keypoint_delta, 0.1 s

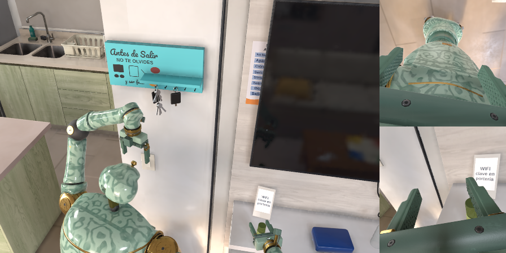R 318 1170 956, -17 13 98, 98 0 18, 66. L -220 882 1078, 0 100 0, 85 0 -52, 110. Camera 1404, 1 56 83, 100 -1 0

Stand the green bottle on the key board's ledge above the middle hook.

R526543485503508501503507499 L500500500
